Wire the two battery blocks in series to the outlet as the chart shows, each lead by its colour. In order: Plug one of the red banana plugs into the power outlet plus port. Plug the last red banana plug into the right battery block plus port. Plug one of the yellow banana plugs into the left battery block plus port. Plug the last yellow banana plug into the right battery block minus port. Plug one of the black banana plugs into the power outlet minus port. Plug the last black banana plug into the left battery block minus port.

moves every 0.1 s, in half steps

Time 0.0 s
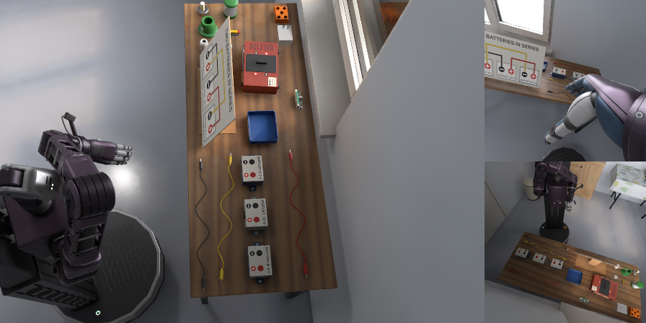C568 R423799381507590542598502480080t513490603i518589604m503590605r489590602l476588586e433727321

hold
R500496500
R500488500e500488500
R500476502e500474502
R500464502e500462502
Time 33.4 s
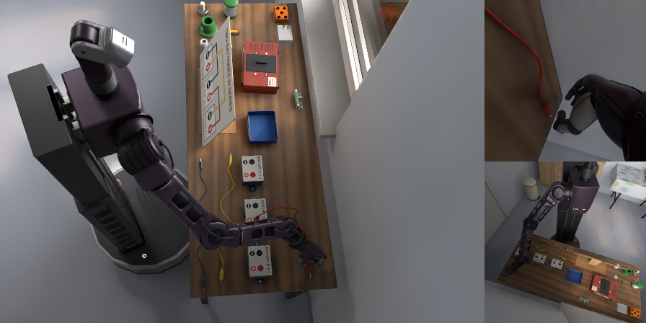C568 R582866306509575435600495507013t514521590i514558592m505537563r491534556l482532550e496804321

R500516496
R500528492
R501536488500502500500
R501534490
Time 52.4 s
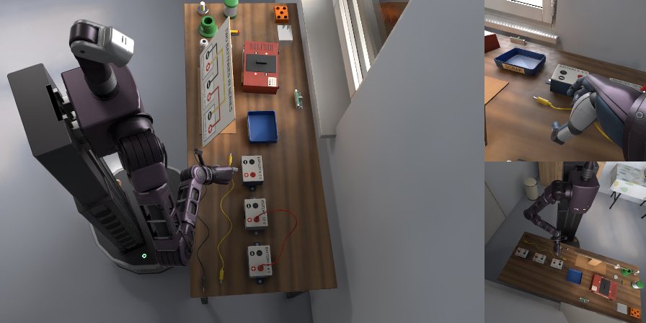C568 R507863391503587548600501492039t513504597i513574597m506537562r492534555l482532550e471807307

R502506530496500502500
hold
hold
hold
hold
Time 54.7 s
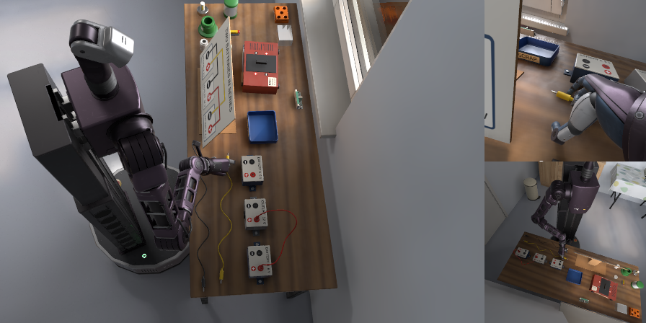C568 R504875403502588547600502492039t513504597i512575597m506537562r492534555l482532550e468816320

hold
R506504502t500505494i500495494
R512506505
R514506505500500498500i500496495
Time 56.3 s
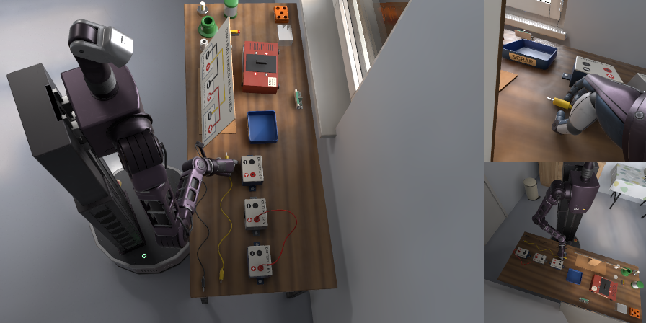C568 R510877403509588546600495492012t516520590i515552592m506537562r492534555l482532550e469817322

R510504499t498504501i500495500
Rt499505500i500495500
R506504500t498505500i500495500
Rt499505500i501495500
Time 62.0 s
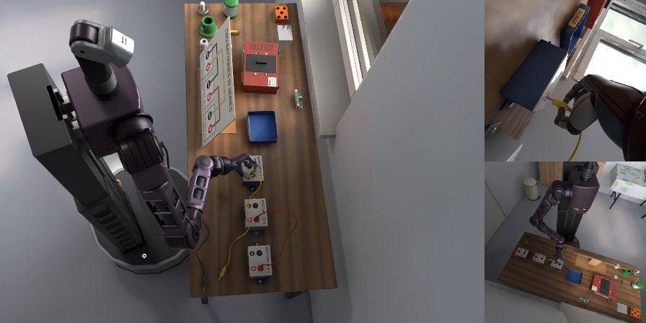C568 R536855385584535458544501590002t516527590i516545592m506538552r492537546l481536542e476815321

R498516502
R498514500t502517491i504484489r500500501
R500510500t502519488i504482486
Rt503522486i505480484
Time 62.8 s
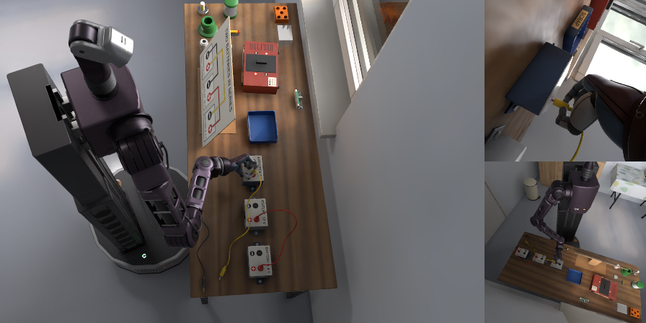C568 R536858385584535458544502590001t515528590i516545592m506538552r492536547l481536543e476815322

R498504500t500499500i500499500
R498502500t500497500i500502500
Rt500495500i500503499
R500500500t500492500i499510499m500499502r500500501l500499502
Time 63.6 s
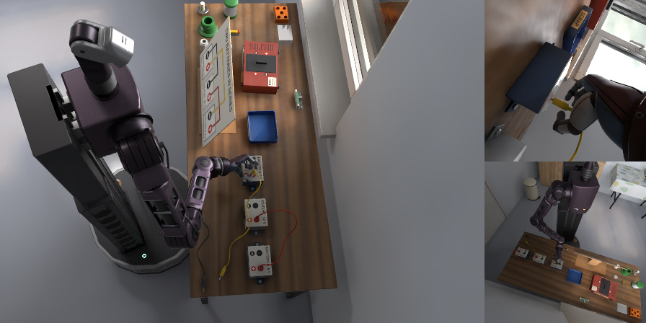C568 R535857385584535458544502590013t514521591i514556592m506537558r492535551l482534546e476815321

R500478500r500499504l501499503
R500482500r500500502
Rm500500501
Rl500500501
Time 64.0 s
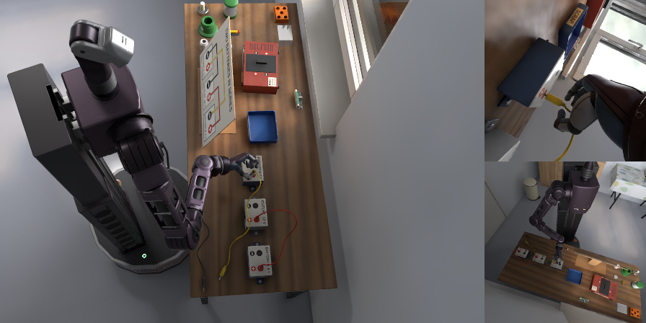C568 R535854384584535458544502590010t514523590i515556592m505537561r492534555l483532549e476814320

hold
hold
Rt500504500i500495500
hold
R500500504t500504500i501495500
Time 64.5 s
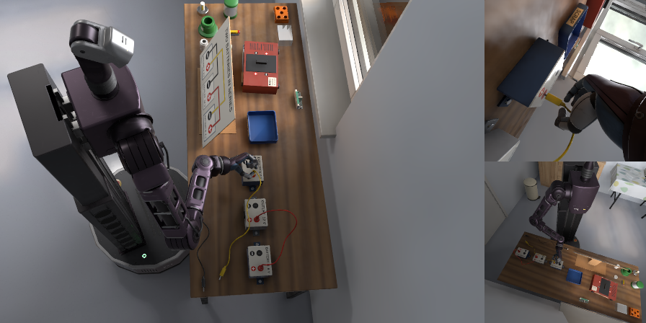C568 R535854384584535458544502590006t514526590i515552592m505536562r492534555l482532550e476814320

Ri501495500
Ri501495500
Rt500497500i500495500
Ri500495500
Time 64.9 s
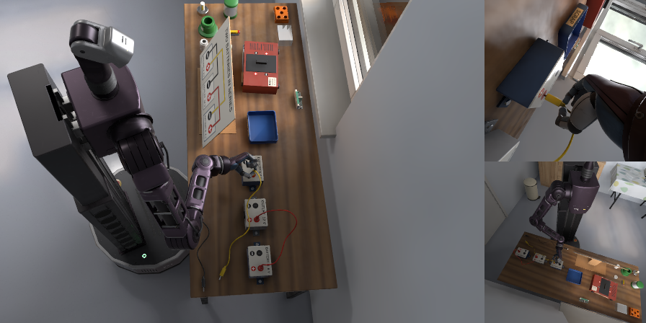C568 R535854385584535458544502590002t514526590i516546592m505537562r492534555l482532550e476814320

Ri500495499
Ri501495499
Rt500501500i500499500
Rt501506498i501496497r500500499
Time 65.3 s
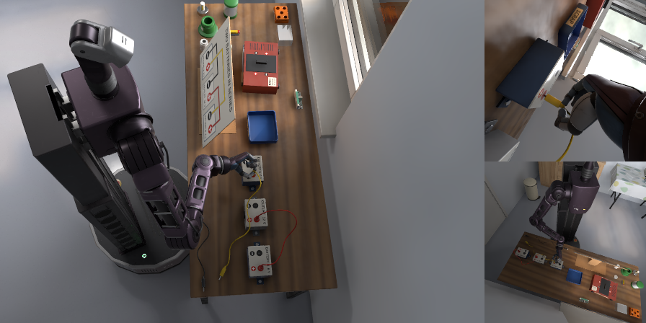C568 R535854385584535458544502590002t514525591i516543592m505536562r492534555l482532550e476814320

Rt501512495i502490493m500500498r500500498l500501498
Rt502516492i503486490m500500497r500500497l501500498
Rl501500498
Rt502514493m500500497r500500498l500500498
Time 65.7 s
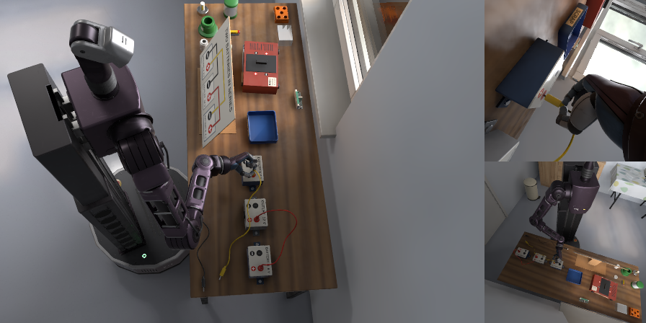C568 R535854385584535458544502590000t515529589i516542591m505537559r492534553l483533548e476814320

Rt502515493i503486490r500500498l500500498
Rt502516492i503486489m500500497r500500498l500500498
Ri503485489r500500498l500501498
R500502502i504485488m500500498r500500498
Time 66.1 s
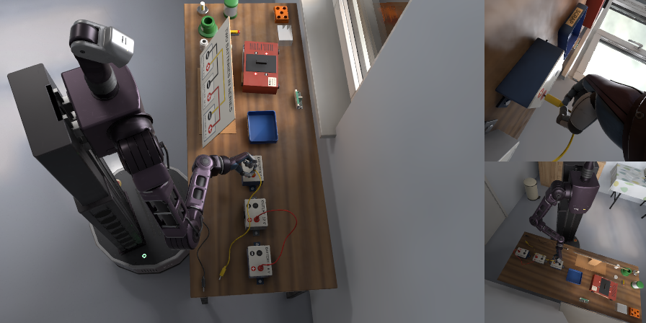C568 R535854385584535458544502590000t514530590i516542591m505537556r492534550l482533545e476814320

Rm500500498r500500498l500501498
R500502504
hold
Rt503516491m500501499r500501499l500501499
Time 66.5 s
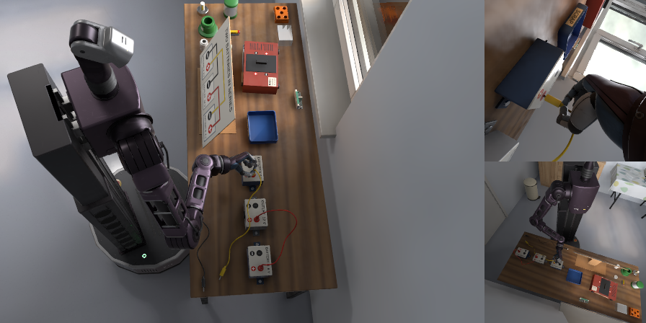C568 R535854385584535458544502590000t514530590i516542591m505537554r492534548l482534543e476814320

R500506502
R500510500
R498518498
R498522498i504484488m500500499r499501499
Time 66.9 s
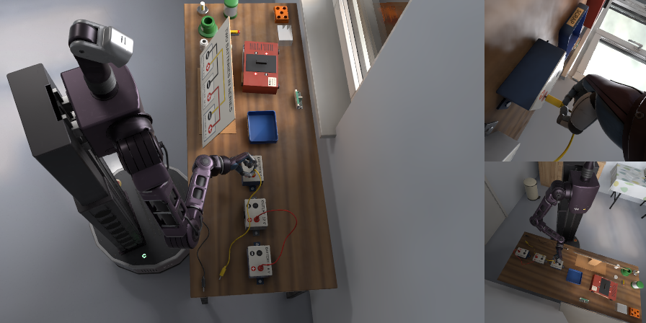C568 R535855385584535458544502590000t514530589i516542591m505538553r492535547l482535543e476815321

R496524498
R498518500
hold
hold
R498514500
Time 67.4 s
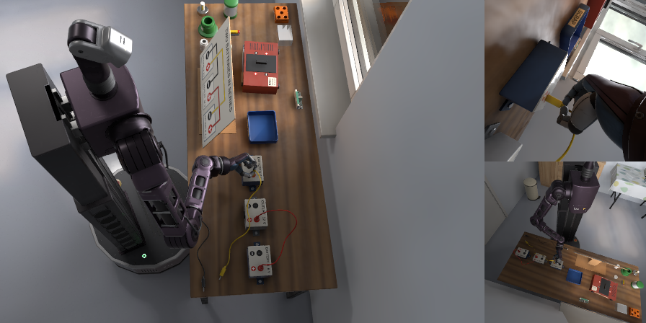C568 R535855385584535458544501590000t513530590i516542591m505538552r491535547l482535542e476815321

R498508500
R498502502
R498498502
R498496502
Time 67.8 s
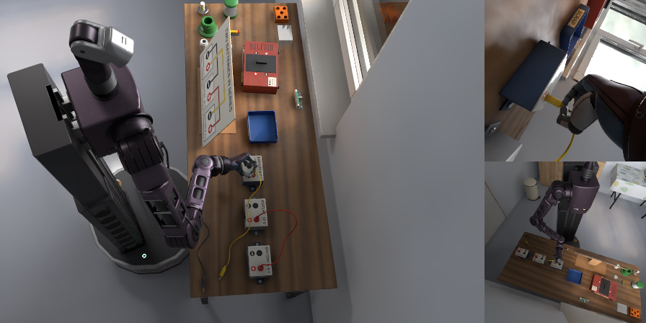C568 R535855385584536458544502590000t514530590i516542591m505538552r491535547l482535542e476815321

R498496502
hold
hold
Rr500501500
R500502502t501511494i502491492m500500502r500500501l500500501
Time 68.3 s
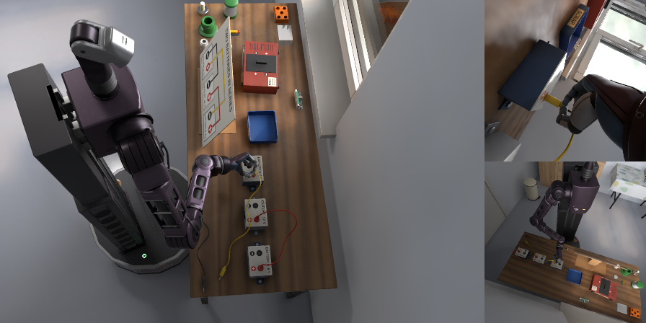C568 R535855385584535458544502590000t514530590i516541591m505538552r491536547l482535542e476815321

Rt500500498i499505498m500499506r500499503l501499503
R498500502t500493501i498515500m500499508r500498507l501498506
R492498504t500491502i498516500r500499504l500499504
R486494507t500492501m500500504r500500502
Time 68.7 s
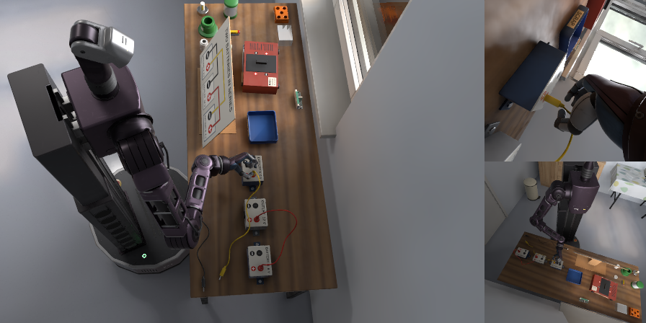C568 R534855385584535458544502590011t514522591i514556591m505536560r491534552l482533548e476815321

R474494505t500496500i500504501r500500502l500500501
R462494496500502500500t500500499i500500501r500499502
R453498475506518500500t500501500m500500501r500500502l500500501
R450500455512536503500l500500501e428518498
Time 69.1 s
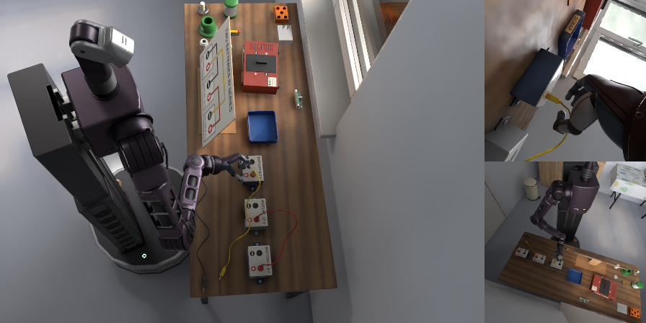C568 R528854384582536456547501588014t514521590i514558592m505536562r492534554l482533548e472816320

R448502431518550503500r500500501e394520498
R449504413520554503500e376512497
R449504403518556503500l501500501e374502499
R451504401518556503500e373496509
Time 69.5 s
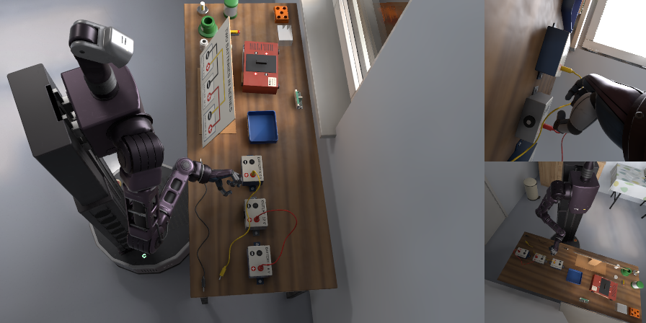C568 R516855364558547433578492562013t514521591i514558592m505536562r492534555l482533550e449818319

R455506399518556503500e379490519
R459506398518556503500e386488530
R470510396520556503500e404490539
R482516395520554503500e440494529
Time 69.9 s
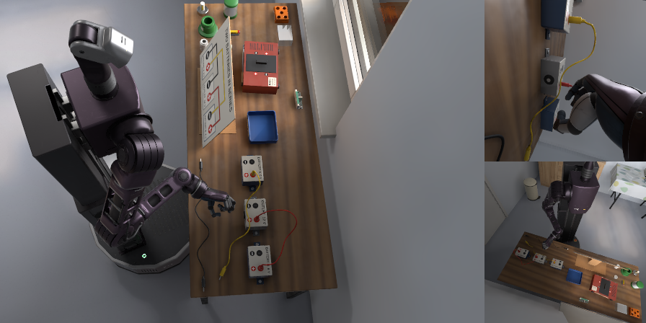C568 R507857343529558424596488527013t514521591i514558592m505536562r492534555l482533550e427816324

R496520392520554505500e479498513
R508522390518554505500
R514524389520556505500
R514524391520554503500
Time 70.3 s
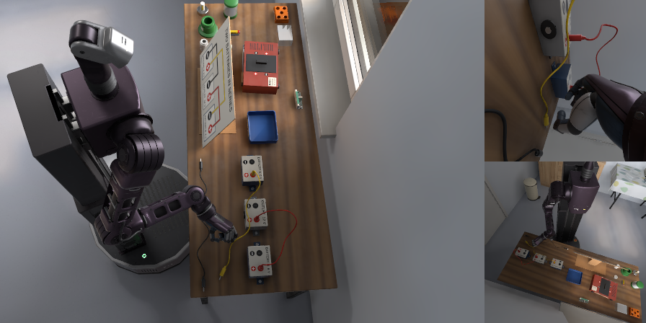C568 R507861323502567426599490493013t514521591i514558592m505536562r492534555l482533550e426816325

R513522401518550503500e530512506
R513520415514544503500e527518521
R509514438512532503500e523516521
R506510462508520502500
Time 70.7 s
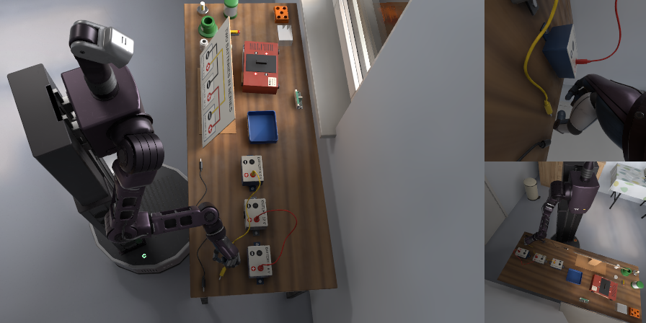C568 R508866304478575437592494461013t514521591i514558592m505536562r492534555l482533550e431819327

R503504482
hold
hold
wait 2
R502500502
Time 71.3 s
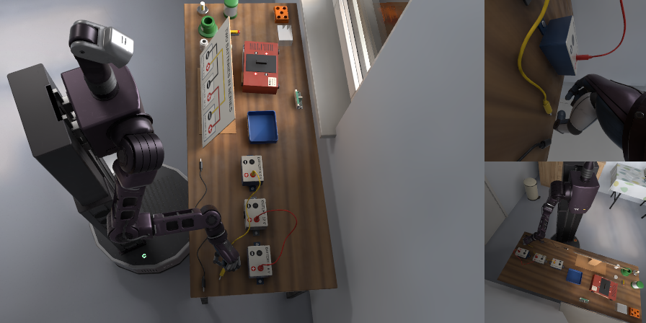C568 R508866303477575439591495459013t514521591i514558592m505536562r492534555l482533550e432819327

R504500502
hold
hold
hold
R498508500
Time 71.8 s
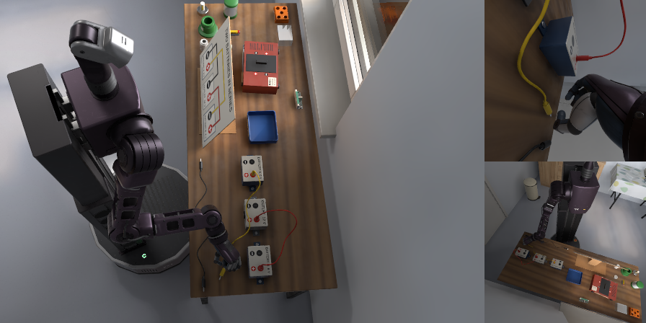C568 R509866303477575439591495459013t514521591i514558592m505536562r492534555l482533550e433819327

R498516498
R498530494500502500500
R498536492
R498536492
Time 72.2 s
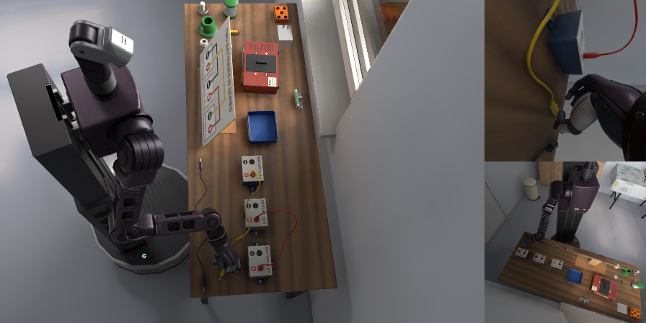C568 R508871302476575439591495458013t514521591i514558592m505536562r492534555l482533550e433819328

R498528496
R498520498
R498512500
hold
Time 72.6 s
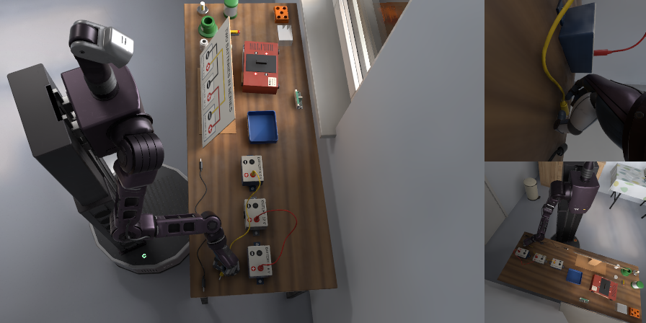C568 R508876301476575439591495458013t514521590i514558592m505536562r492534555l482533550e434820328

hold
hold
R502502500t501504501i500495500
hold
Ri501495500
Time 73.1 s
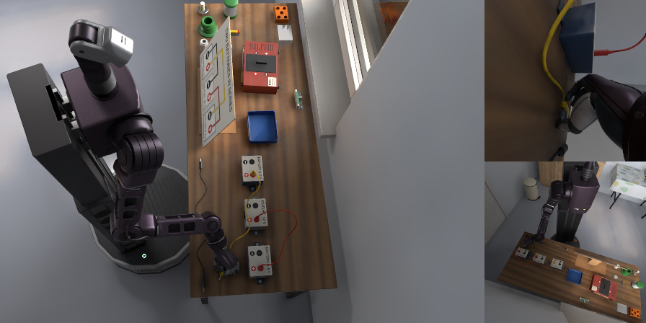C568 R508876301476575439591495458008t513524590i514554592m505536562r492534555l482533550e434820328

R500504500500500498500i501495500
R500504500t502502500i501495500
Rt501498500i500494500
Rt501497500
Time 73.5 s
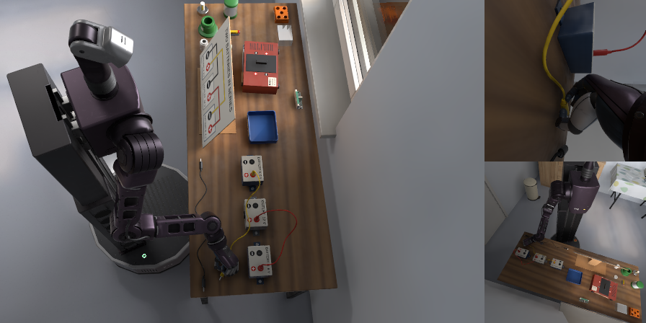C568 R509876300477576439591494459006t513525590i515550592m505536562r492534555l482533550e434820328

Ri501495500
R498504502i501494500
hold
Ri501494499
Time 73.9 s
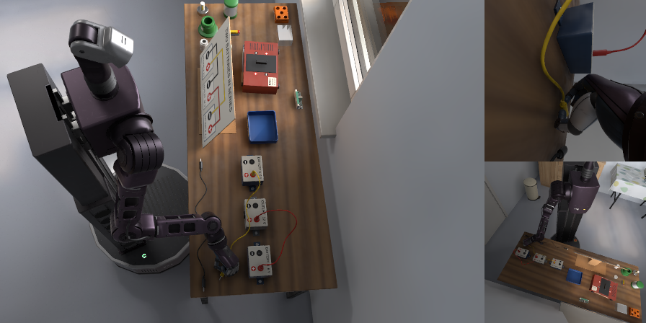C568 R509876300477576439591494459006t514523590i515547592m505536562r492534555l482533550e434820328

Rt501505498i501494496
Rt502517492i503485489m500500498r500500498l500500498
Rt504526485i506479481m500500497
R498496502t504527482i506477478r500500497l500500498
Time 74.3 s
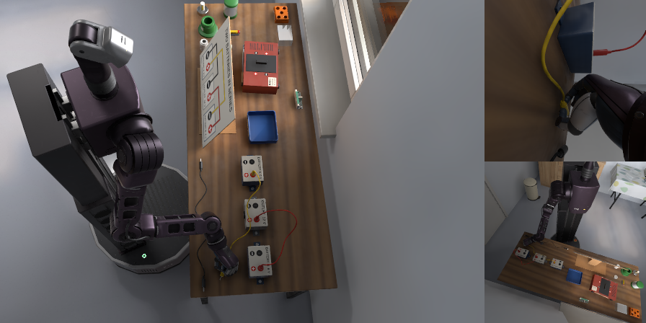C568 R509876300477576439591494458003t514526590i516546591m505536561r492534554l482533548e434820328

R498486502t505527481i506475477m500500497l500500498
R500470502t505527480r500500498
R500460502t504524484i506477480m500500497r500500498l501500498
R500464502t503519487i505479484r500500498
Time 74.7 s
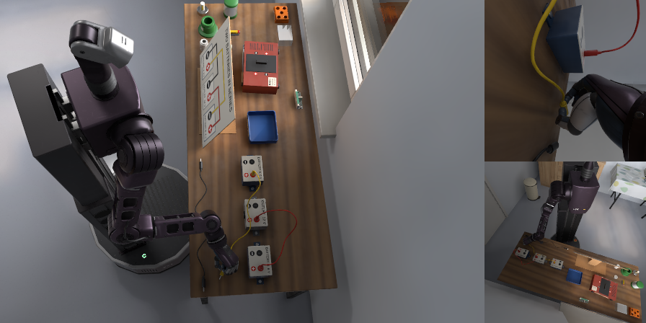C568 R508871300477576439591494458002t515527591i516546592m505536557r492533551l482533546e433819327

R500474502t502515491i504483488m500500497r500500498l500500498
R500486502t501513492i503485490r500500498
R500494502m500500498r500501498l500500498
hold
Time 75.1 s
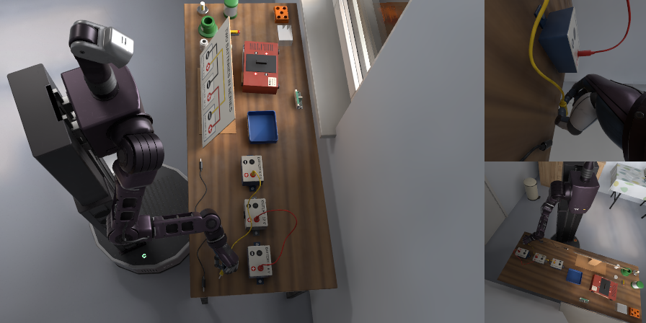C568 R508867300477576439591494458002t515526591i516546592m505537555r492533549l482533544e432818326

Rm500501498r500501499l500501499
hold
R502498502500502498500
R506496504502504494500r500501499l500501499
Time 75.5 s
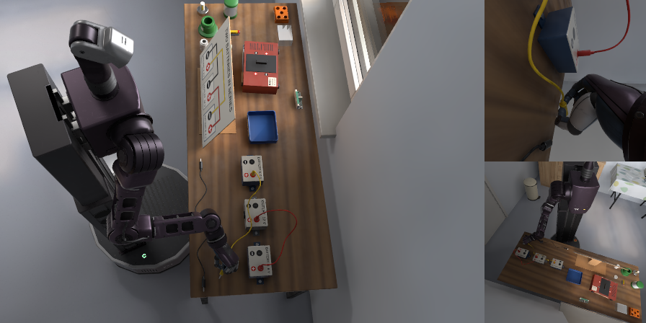C568 R508867300477576439590494458003t515526591i516545592m505537553r492534548l482534543e432818326

R510492507507508486500
R514486509513514477500
R517480511520520469500
R521476513522524463500
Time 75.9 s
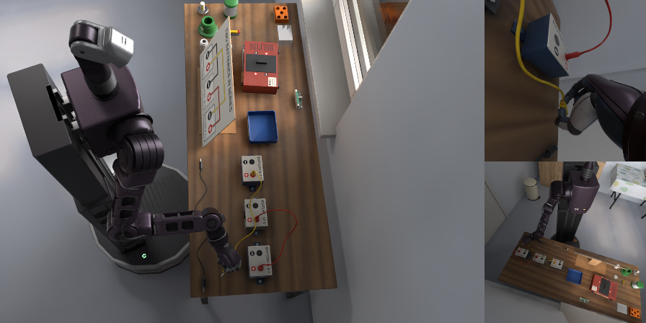C568 R512865302485585450583484447003t515526591i516545592m505537553r492535547l482535542e432819329

R523474513522526459500
R523476515524526457500e498514540
R525476515524526457500e500514542
R523476515524528457500e501508524
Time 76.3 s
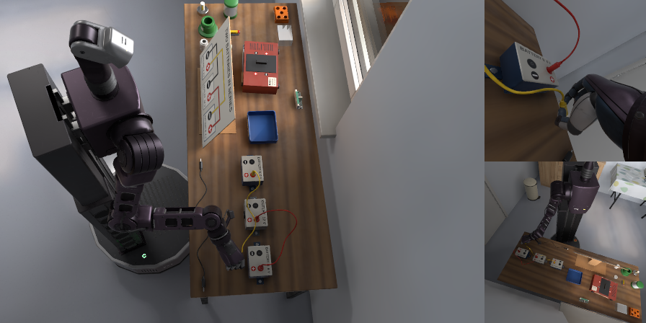C568 R517860305503594466565472430003t515526591i516545592m505537553r492535547l482535542e432822336

R523476515524528457500e501502510
R521478515524526457500e502500500
R521478515524526457500e502502506
R521480515524526457500e502502504
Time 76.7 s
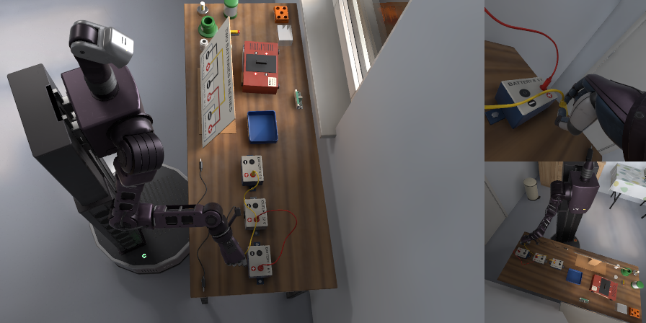C568 R522856308527594480542470414003t515526591i516545592m505537553r492535547l482535542e432822337

R523478517524526457500e504500498
R523478517524526457500e506500498
R523480517524526457500e507506516
R525484517524528457500e509508521
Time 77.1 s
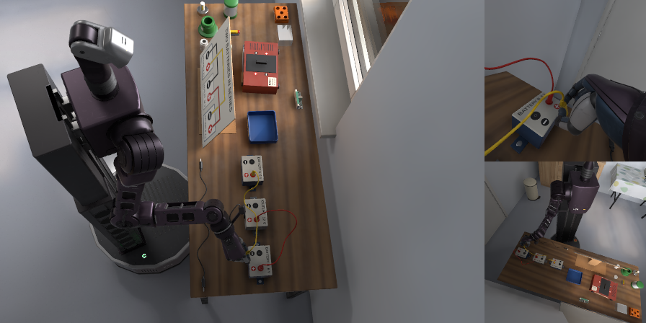C568 R527851312551585488517477404003t515526591i516545592m505537553r492535547l482535542e433823339

R527490515524526459500e514506509
R531500512522524461500e518502493
R534510508520520467500e523502487
R532518508517518473500e527504489
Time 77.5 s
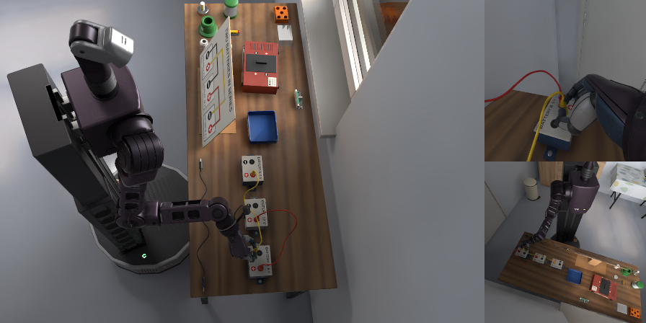C568 R534852314569572491497490401003t515526591i516545592m505537553r492535547l482535542e436824339

R526518505513514479500e525504491
R520514505509508484500e519502491
R512508503504504492500e510500493
R504502502e506500496
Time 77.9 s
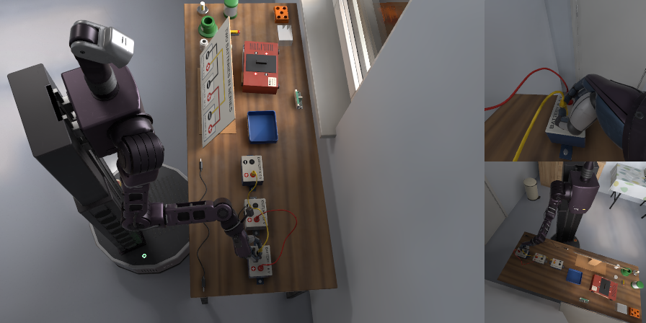C568 R538854314575566490491496401003t515526591i516545592m505537553r492535547l482535542e440824337

Re502500498
hold
hold
Rt500514492r499501500
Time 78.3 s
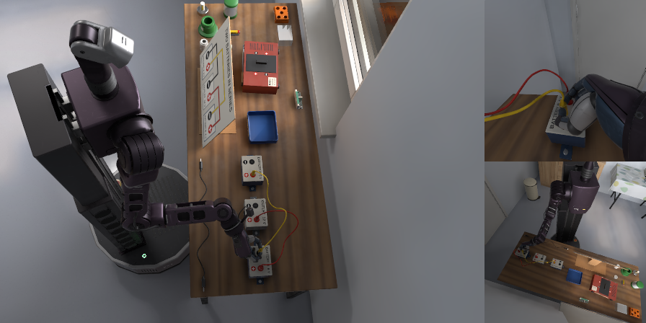C568 R538854314575566490491496401003t515526591i516545592m505537553r492535547l482535542e440824337

hold
R498500500
hold
hold
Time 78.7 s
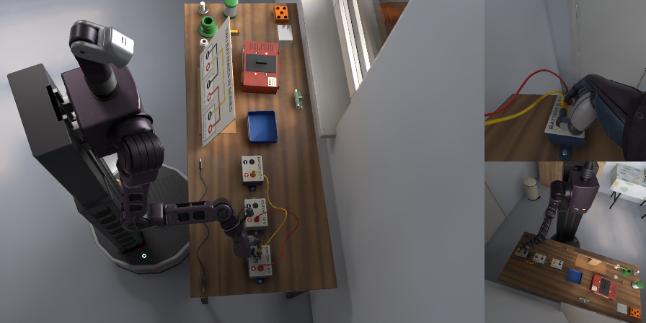C568 R538854314575566490491496401003t513526591i516545592m505537553r491536547l482535542e440824337

hold
R502502502504502498500e502498492
R502506504508502496500e503496484
R502514502508500496500
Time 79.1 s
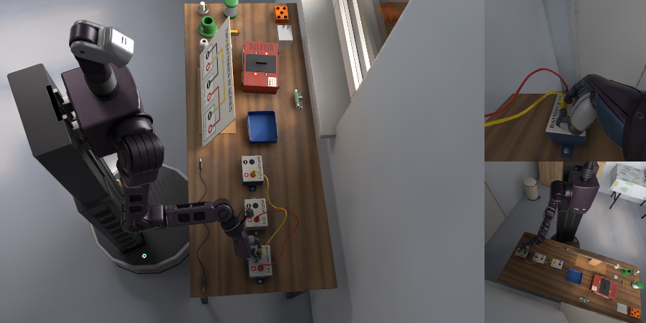C568 R538855314575565492490499401003t513526591i516545592m505537553r491536547l482535542e440824336

R502518502508500496500e503494482
R502518504e505494482
R502518504e505496482
R500514502e505496484
